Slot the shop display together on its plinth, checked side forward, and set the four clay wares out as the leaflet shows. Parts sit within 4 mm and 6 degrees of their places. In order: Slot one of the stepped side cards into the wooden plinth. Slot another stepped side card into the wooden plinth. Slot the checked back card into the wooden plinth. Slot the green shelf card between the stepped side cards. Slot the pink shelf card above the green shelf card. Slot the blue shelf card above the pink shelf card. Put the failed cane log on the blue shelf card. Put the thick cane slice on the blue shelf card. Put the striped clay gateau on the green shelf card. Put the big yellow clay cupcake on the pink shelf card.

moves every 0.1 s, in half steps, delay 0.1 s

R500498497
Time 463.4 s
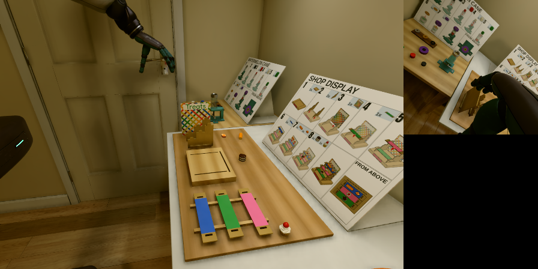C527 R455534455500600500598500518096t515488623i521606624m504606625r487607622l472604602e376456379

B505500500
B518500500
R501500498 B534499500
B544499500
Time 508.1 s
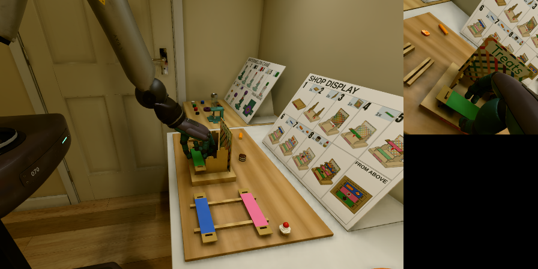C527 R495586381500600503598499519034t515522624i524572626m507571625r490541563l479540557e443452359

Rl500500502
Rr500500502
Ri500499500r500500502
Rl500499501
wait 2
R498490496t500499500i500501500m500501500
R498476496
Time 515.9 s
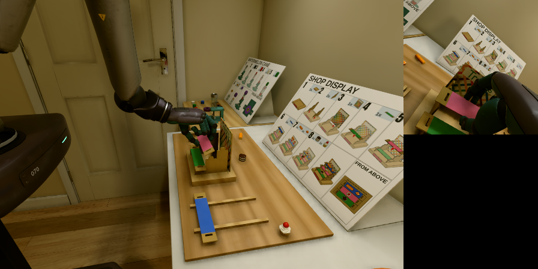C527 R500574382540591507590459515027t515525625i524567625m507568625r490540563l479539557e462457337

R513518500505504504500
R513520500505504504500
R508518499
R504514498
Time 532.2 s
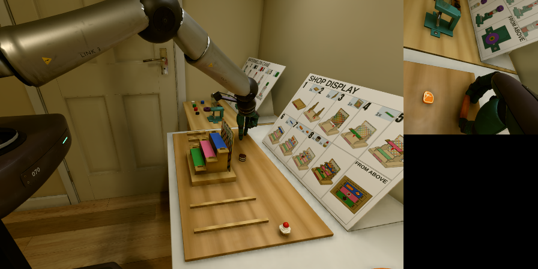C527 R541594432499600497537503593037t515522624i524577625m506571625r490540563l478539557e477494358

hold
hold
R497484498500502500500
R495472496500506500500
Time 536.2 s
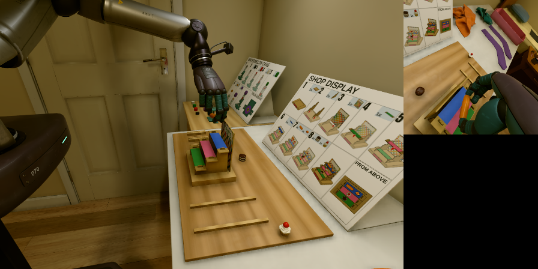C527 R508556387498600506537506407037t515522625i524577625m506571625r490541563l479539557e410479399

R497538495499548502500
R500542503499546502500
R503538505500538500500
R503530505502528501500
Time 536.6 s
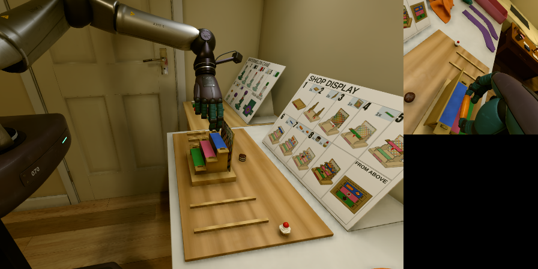C527 R508562386499600506511506401037t515522625i524577625m506571625r490541563l479539557e416485401

R503518502
R500508500502508501500
hold
hold
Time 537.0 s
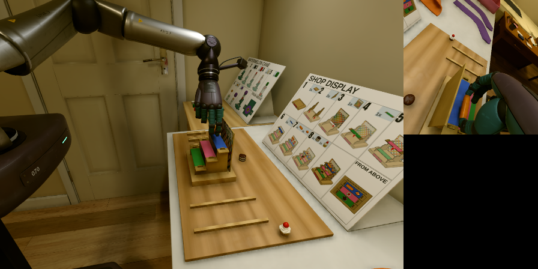C527 R508566387499600506501506400037t515522625i524577625m506571625r490541563l479539557e420489402

hold
R504504498498502499500
R507510501498504499500
R507518501498506499500
R504520501
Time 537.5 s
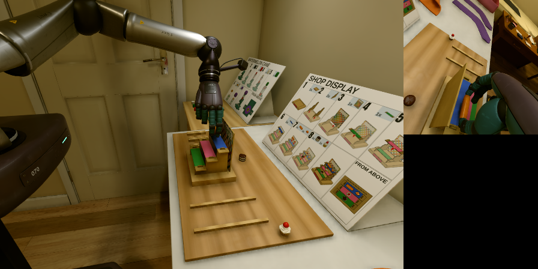C527 R509567387499600506500506400037t515522625i524577625m506571625r490541563l479539557e421490402

R503518500e503520505
R500514500
R498508499
hold
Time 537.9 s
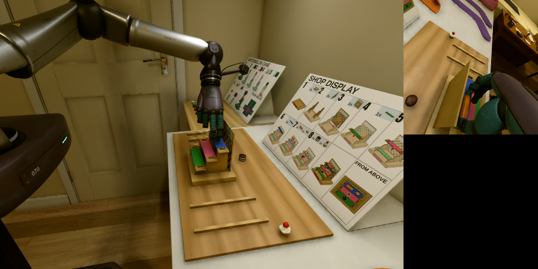C527 R510570387500600505498505400037t515522625i524577625m506571625r490541563l479539557e422493403

hold
hold
Rt501502500i499497500
Rt500501500i500499500
Rt500499500i500501500m500501500
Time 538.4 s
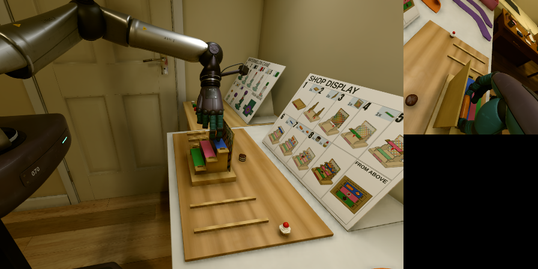C527 R509570387500600506498506400037t515521625i524577625m506571625r490541563l479539557e422493403

Rt500497500i500504500m500504500
Rt500495500i500505500m500506500
hold
Ri500503500
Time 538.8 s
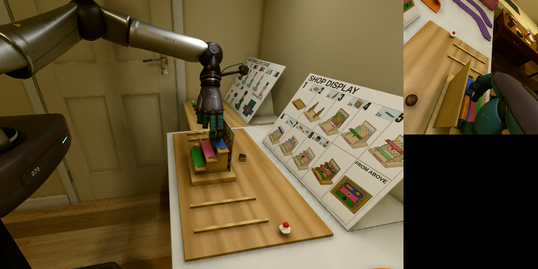C527 R509570387500600505498505400045t515518625i524581625m506576625r490541563l479539557e422493403

Rt500498500i500503500
Rt500498500
hold
Rt500498500
hold
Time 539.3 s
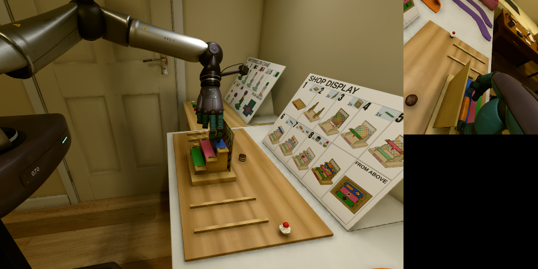C527 R509570387500600505498505400048t515516625i524584625m506577625r490541563l479539557e422493403

hold
R500488497
R497476498
R494460501501494498500i500498500
R488454508501488498500i500495500m500502500r500500502l500500501
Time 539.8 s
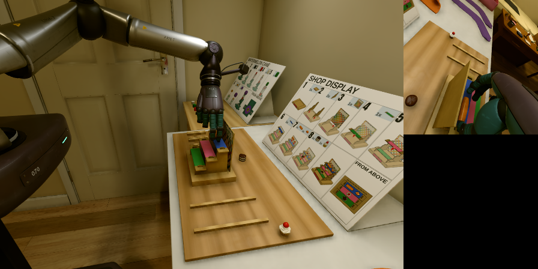C527 R509569387500600505498505400050t515515625i524584625m506577625r490541563l479539557e422492403

R479462524498476499500l500500502
R467478538498464499500r500500502
R458490546498456499500
R456498549500452500500r500499501l500500501
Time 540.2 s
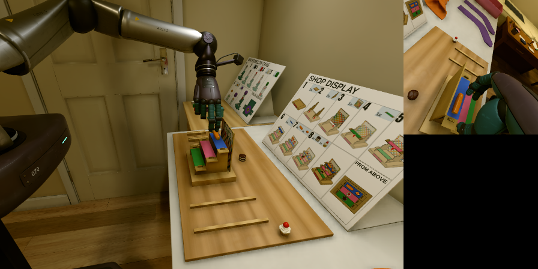C527 R507563391500600505509505401049t515515625i524579625m506579625r490541565l479539559e416488402

R457498548500450500500
R459500549500450500500
R464502548498452499500e440490498
R473506547498452499500e450496499
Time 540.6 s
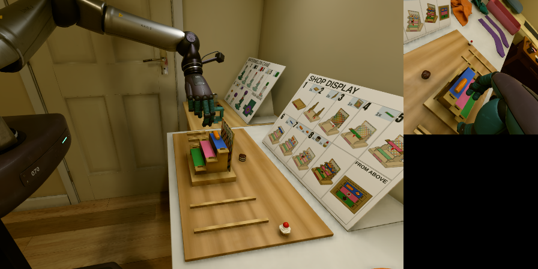C527 R500563399498600505537505407049t515515625i524579625m506579625r490540566l478539559e405484402

R487510546500452500500
R499516543500450500500
R512520543500450500500
R523524541500450497500
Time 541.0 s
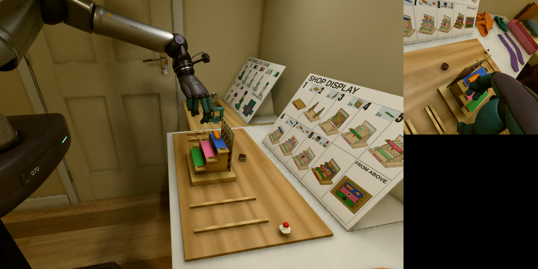C527 R497565407497600504561505421049t515515625i524579625m506579625r490540566l478539559e399483402

R533528542501452498500
R537530540501452498500
R540532539501452498500
R541530538501452498500
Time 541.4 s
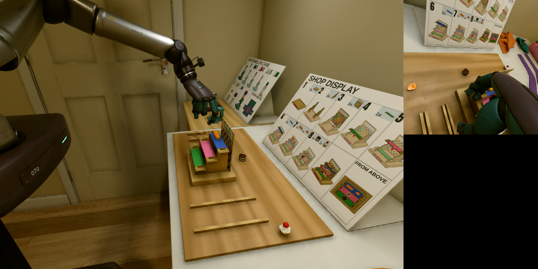C527 R502569414497600503580504441049t515515625i524579625m506579625r490540566l478539559e401483402

R540530539501450498500
R541530538501450498500
R540530537500450497500
R539530538500452497500
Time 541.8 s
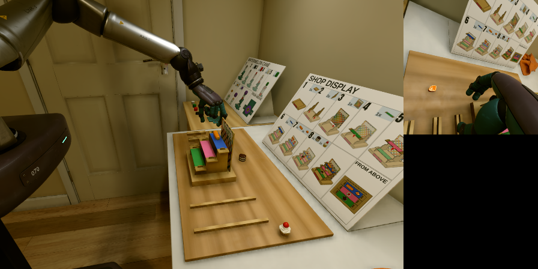C527 R509575421496600501594504465049t515515625i524579625m506579625r490540566l478539559e408483401

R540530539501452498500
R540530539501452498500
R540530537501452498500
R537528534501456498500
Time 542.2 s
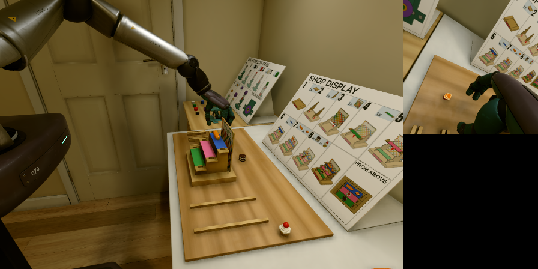C527 R516580427497600500600503492049t515515625i524579625m506579625r490540566l478539559e418482400

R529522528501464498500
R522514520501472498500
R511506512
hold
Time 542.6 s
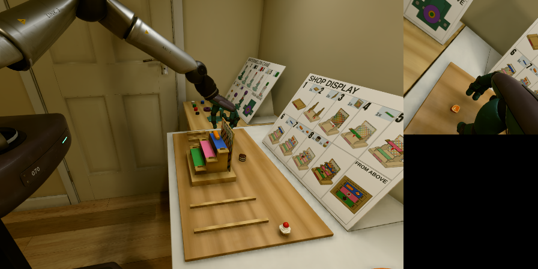C527 R521585433497600499599503515049t515515625i524579625m506579625r490540566l478539559e428482397

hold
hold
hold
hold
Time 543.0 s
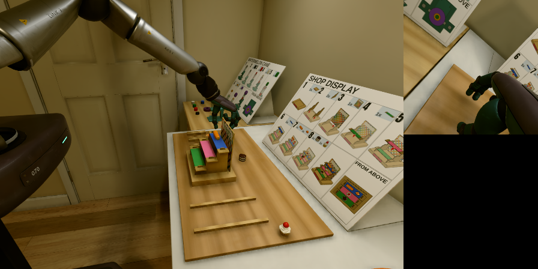C527 R522585433497600499598503518049t515515625i524579625m506579625r490540566l478539559e430482396

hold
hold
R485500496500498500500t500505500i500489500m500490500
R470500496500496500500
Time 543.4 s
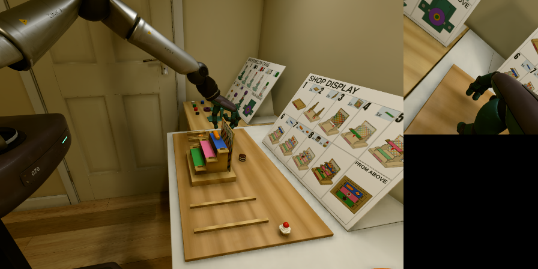C527 R522585433497600499598503518048t515515625i524579625m506579625r490540566l478539559e430482396

R443502498500492500500t500505500i500494500m500495500
R420502498502490501500t500505500i500498500m500498500
R406504497500490503500t500504500
R403504497500488503500t500501500i499498500
